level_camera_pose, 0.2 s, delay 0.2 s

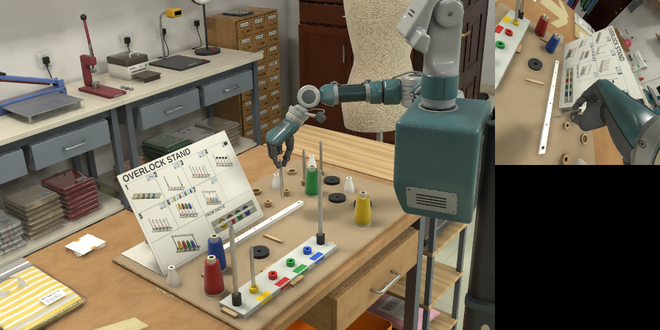R 59 748 1700, -3 100 6, -90 -1 -43, 0, tips 15 36 124, 17 55 125, 7 45 63, -10 43 56, -22 42 51. Base. Camera 941, -2 40 92, 100 6 0
R515687675497600506410499457000t500500500i500500500m500500500r500500500l500500500 B500500500

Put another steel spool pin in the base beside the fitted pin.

R511687650495600505418499443000t502512496i501488496m500500501
